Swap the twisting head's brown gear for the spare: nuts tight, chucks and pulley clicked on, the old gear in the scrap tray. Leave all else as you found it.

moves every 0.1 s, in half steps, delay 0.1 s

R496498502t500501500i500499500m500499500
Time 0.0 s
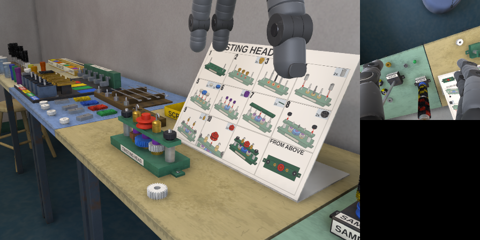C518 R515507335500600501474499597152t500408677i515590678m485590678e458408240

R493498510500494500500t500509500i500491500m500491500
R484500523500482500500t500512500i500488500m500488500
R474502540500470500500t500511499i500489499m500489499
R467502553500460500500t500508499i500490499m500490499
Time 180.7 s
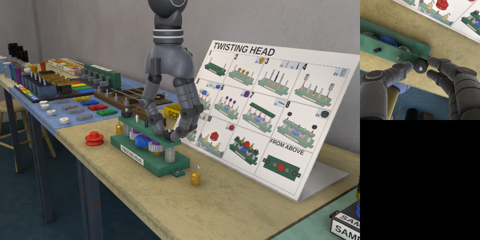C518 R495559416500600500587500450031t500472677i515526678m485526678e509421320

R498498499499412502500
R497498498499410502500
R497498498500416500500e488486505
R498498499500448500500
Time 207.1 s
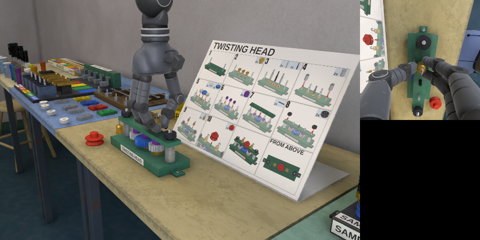C518 R488559427500600500420500440007t500484676i515513677m485514677e512427330

hold
R497500501t500515494i500489496m500488496
R497504501t500524488i500481492m500480492
R498508499t500528485i500478490m500477490
R498512499
R498516499
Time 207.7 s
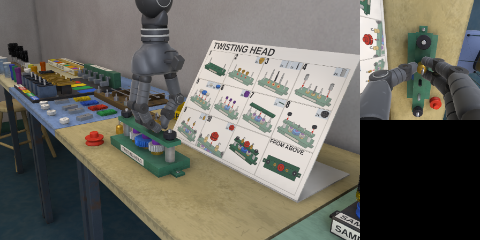C518 R488560427501600500420500440005t500485676i515512677m485513677e512427331

R499518502m500477490
R498522499m500478490
R498526499
R497496501
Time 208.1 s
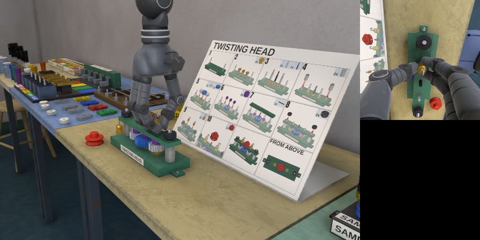C518 R488560427500600500420500440004t500486675i515512676m485513677e513428331

hold
hold
R497498501
hold
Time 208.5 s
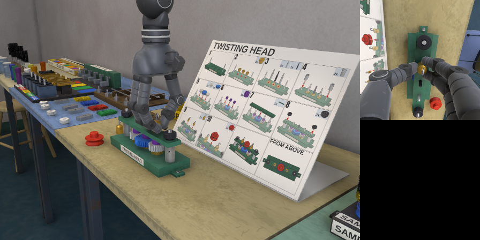C518 R488560427500600500420500440005t500486675i515512677m485513677e513428331

hold
R498494499500500500500
R498490499
R497490501t500524487i500480491m500479491
Rt500519491i500484493m500483493
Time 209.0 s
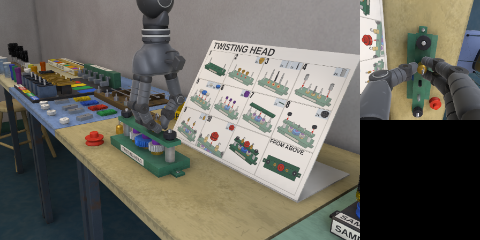C518 R488559427500600500420500440005t500486675i515512677m485513677e513428330

Rt500521490i500483493m500482493
Rt500524488i500480491m500479491
Rt500520491i500484493m500483493
Rt500507497i500494498m500494498
R499494502t500499500i500501500m500501500
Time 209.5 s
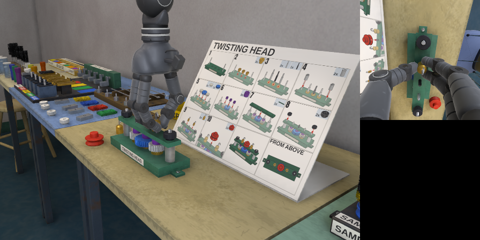C518 R488559427500600500420500440005t500485675i515512677m485514678e512428330

R499492502t500498500i500502500m500502500
Rt500497499i500503499m500503499
R497494501t500496499i500503499m500504499
R496490500t500495500i500506499m500506499
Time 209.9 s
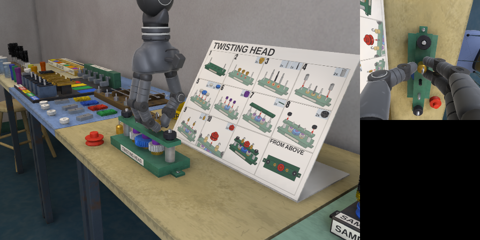C518 R488559427500600500420500440011t500483676i515516678m485517678e512428330

R497478501t500496501i500506500m500505500
R496466502i500504501m500503501
R490456510t500498501i500502501
R483452522e481474510
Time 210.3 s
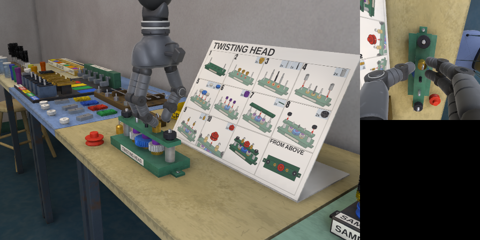C518 R488555427500600500420500440021t500478676i515521677m485522678e511426329

R470460545e479476537
R457472563e480486560
R448488579e481496579
R445500586e480504588
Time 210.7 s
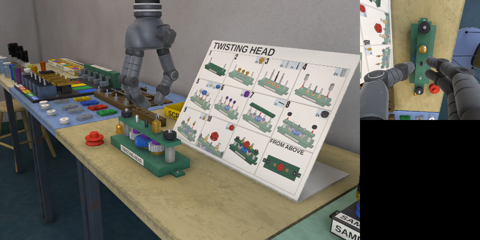C518 R482547435500600500420500440023t500477676i515522678m485522678e507421336

R442510587e482512593
R442518587e482518593
R443526585e480524592
R446530580e480526588
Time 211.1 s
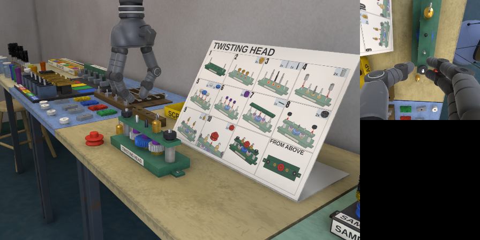C518 R471549453500600499420499440023t500477676i515522678m485522678e501422356

R450536573e482530581
R456540565e485532572
R466544548
R478540531
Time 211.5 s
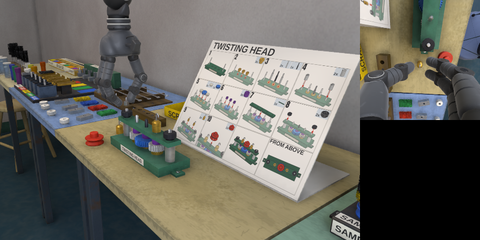C518 R461556469500600499420499440023t500477676i515522678m485522678e496427374

R487532518
R493522508
R496512502
hold
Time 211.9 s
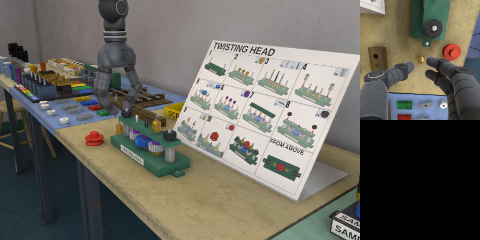C518 R457564474500600499420499440023t500477676i515522678m485522678e496432381

hold
hold
R498510499
R498526499
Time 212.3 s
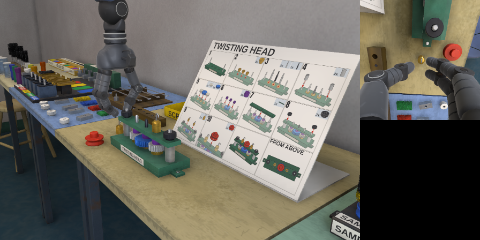C518 R457564474500600500420500440023t500477676i515522678m485522678e496433381

R498540499
R497544501
R497540501e507524511
R497534501503500499500e507520508
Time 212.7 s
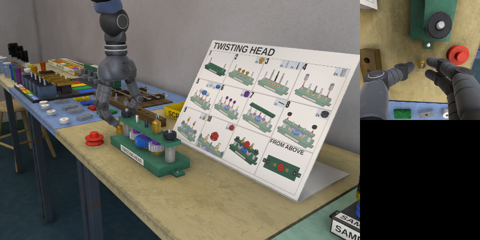C518 R458573474500600500420500440023t500477676i515522678m485522678e498438383

R497524498
R498514499
R499506502
hold
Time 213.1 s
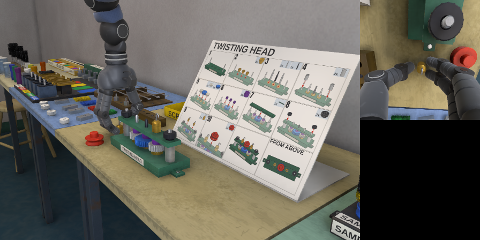C518 R458578473500600501420500440023t500477676i515522678m485522678e499441384

R497498501
hold
Rt500504500i500496500m500496500
R497498501t500505500m500495500
Rt500505500i500495500m500495500
Rt500505500i500495500m500495500
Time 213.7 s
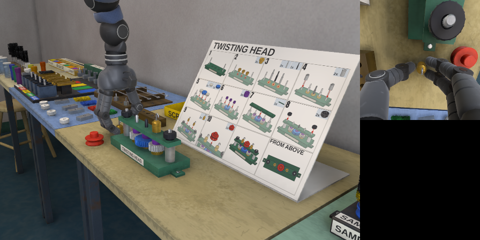C518 R458578473500600501420500440018t500480676i515520678m485520678e499441385

R497498501t500505500i500495500m500495500
Rt500501500i500499500m500498500
Rt500503498i500499499m500497498
Rt500506497i500497498m500495497
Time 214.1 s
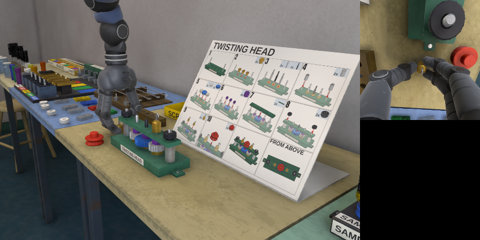C518 R457578474500600501420500440011t500483677i515515678m485517679e499441385

R497496501t500509496i500494498m500493497
R497482501i500495498
R497464501i500495498m500492497
R499446497t500508497
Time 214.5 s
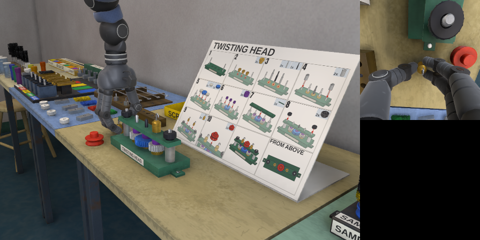C518 R457577474500600501420500440008t500484676i515514677m485516678e499440384

R501432494i500495498
R510418483t500509497e492450461
R517410470
R527420449m500491497
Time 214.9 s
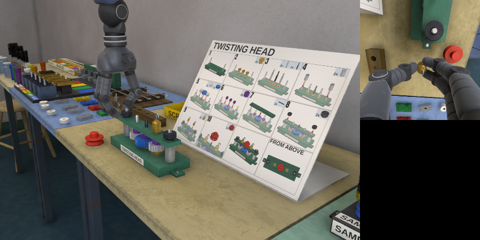C518 R458564472500600501420501440008t500485676i515514677m485516678e497432378

R537438431497500501500
R546464423e524476417
R543488423e525488422
R538504432
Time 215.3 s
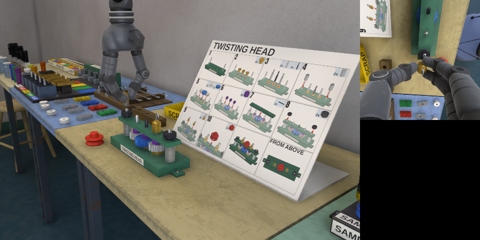C518 R466551459500600501420500440008t500485676i515514677m485516678e500423361

R531512446
R521512463
R511508476
R504502489
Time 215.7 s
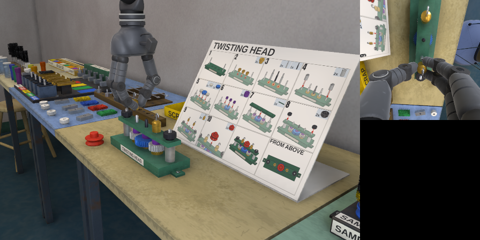C518 R473553447500600501420500440008t500485676i515514677m485516678e505424350

R499500497498500499500
hold
hold
hold
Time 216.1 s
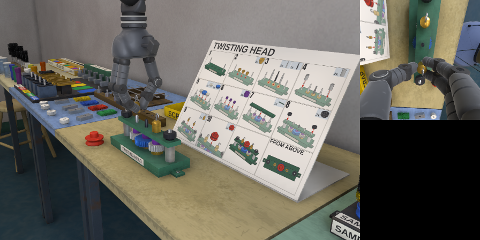C518 R474553445500600500420500440008t500485676i515514677m485516678e506424349

R498498499
R500500500
R500502500
R498506499
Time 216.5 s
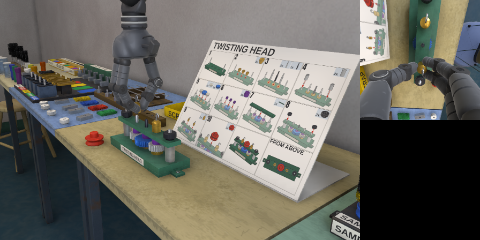C518 R474554445500600500420500440008t500485676i515514677m485516678e506424349

R497508501
R497508501
R497508501
R497508501
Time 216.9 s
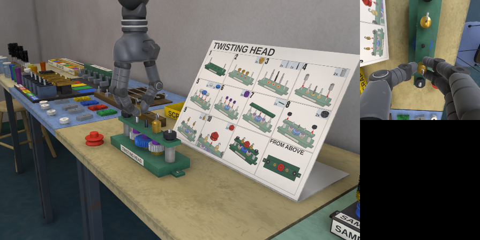C518 R475556445500600500420500440008t500485676i515514677m485516678e507426350

R497508501
R497510501
R497510501
R497510501
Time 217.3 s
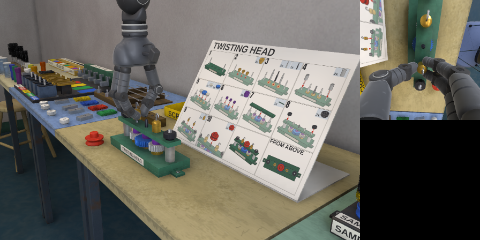C518 R474558445500600500420500440008t500485676i515514677m485516678e507427350

R497508501e502504504
R497508501
R497498501
R498496499
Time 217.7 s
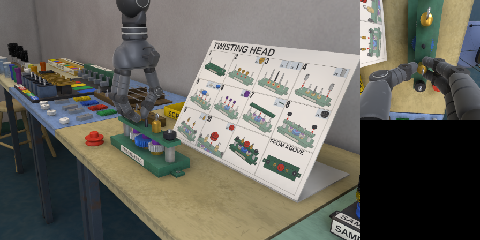C518 R474559445500600500420500440007t500485676i515514677m485516678e507427351

hold
hold
hold
hold
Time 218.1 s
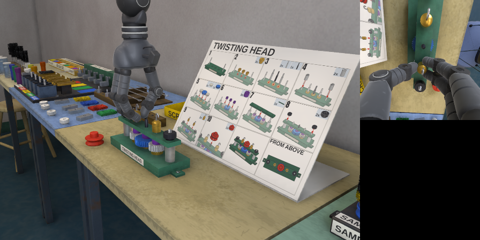C518 R474559445500600500420500440008t500485676i515514677m485516678e507427351

R497500501t500513494i500492497m500488495
R497504501t500522489i500485494m500481492
R498508499t500527486i500481492m500477490
R498512499t500526486m500477490
R498514499
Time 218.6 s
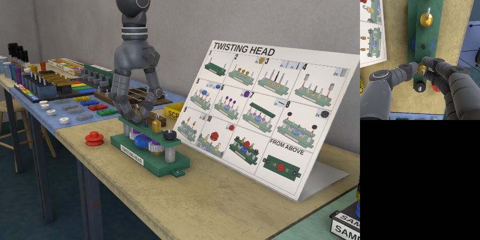C518 R474560445500600500420500440005t500486675i515512676m485515677e508428351

R497518501m500477490
R498522499i500481491m500478490
R498524499
R497498501
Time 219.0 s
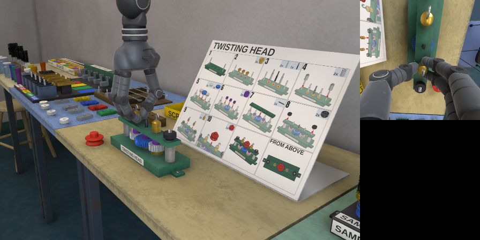C518 R474560445500600500420500440004t500487675i515512676m485515677e508429351

hold
hold
R498500499
hold
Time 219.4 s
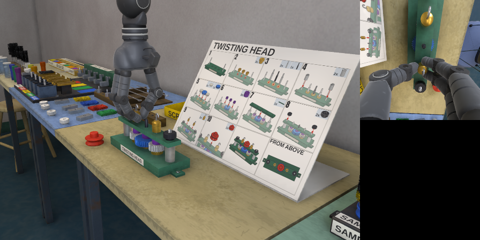C518 R474560445500600500420500440005t500486675i515512676m485515677e508428351

hold
R498496499
R498490499
hold
hold
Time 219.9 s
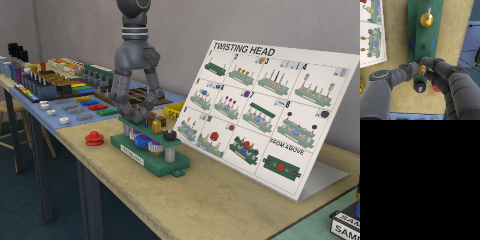C518 R475560445500600500420500440005t500486675i515512676m485515677e508428351

hold
R497494501t500520490i500486494m500483493
R497492501t500507497i500495498m500494498
Rt500499500i500501500m500501500
R497492501t500498500i500502500m500502500
R497492501t500498500i500503500m500503500
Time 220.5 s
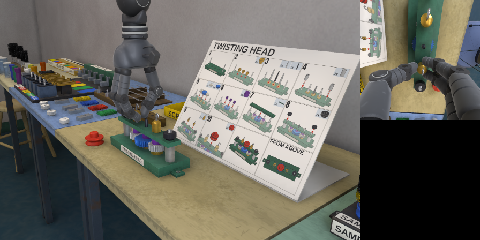C518 R474559445500600500420500440008t500485675i515513677m485516677e508428351

R497490501t500497499i500504499m500504499
R497478501t500486500i500515500m500513500
R495464502t500480501i500521501m500519500
R484456505i500517501m500515501
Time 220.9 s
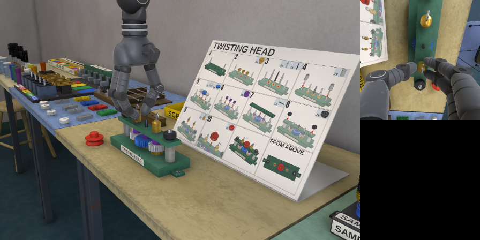C518 R474557445500600500420500440019t500479675i515519676m485522677e507427350

R467458509i500509501
R442470518e477480524
R422488525e475488544
R408510528i500501500e479502562
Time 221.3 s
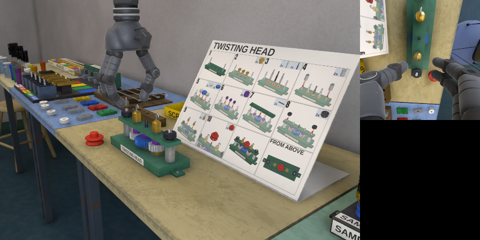C518 R468549447500600500420500440051t500463676i515536678m485536678e503422351

R405530529e483516571
R418550527
R434560520
R456560512
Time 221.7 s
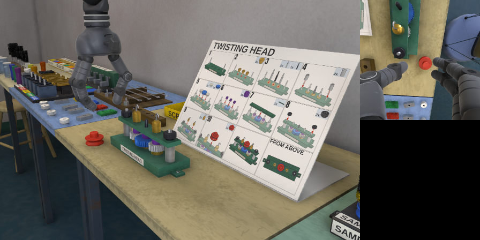C518 R450555453500600499420500440052t500462676i515536678m485536678e499424366

R474554506
R486542504
R492528502
R496512502
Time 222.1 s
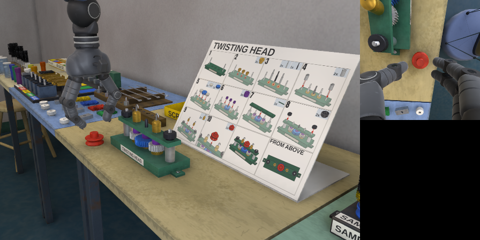C518 R443566454500600499420499440052t500462676i515536678m485536678e499431375

hold
hold
R500512500e501504503
R503528499
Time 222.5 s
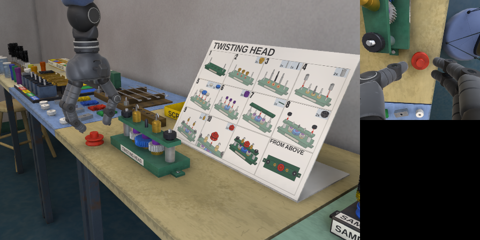C518 R443568455500600500420500440052t500462676i515536678m485536678e500433375

R500538500
R500538500
R497530501
R497518501503500499500
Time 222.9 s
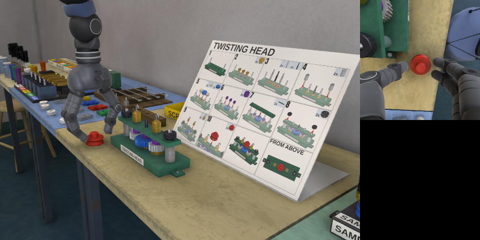C518 R444575455500600499420499440052t500462676i515536678m485536678e501437378

R498508499
hold
hold
hold
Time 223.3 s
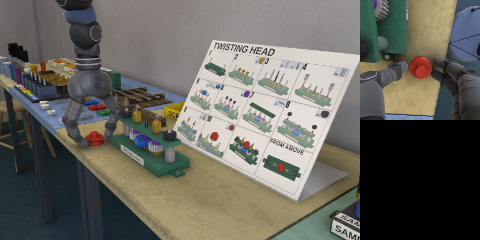C518 R444578454500600501420500440052t500462676i515536678m485536678e502439378

Rt500508500i500492500m500492500
Rt500502500i500499500m500499500
R498498503t500506499i500495499m500495499
Rt500499500i500495500m500499500
Ri500496500m500500501
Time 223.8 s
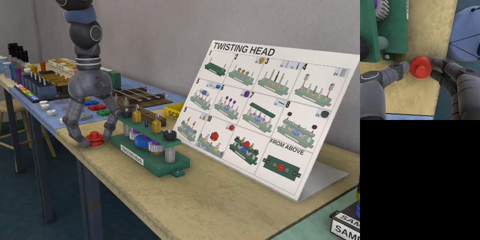C518 R444578455500600501420500440045t500466676i515533678m485534678e502439378

R498498499i500501500
Rt500506499i500499499m500496499
Rt500512497i500494498m500492497
Rt500516496i500489498m500488497
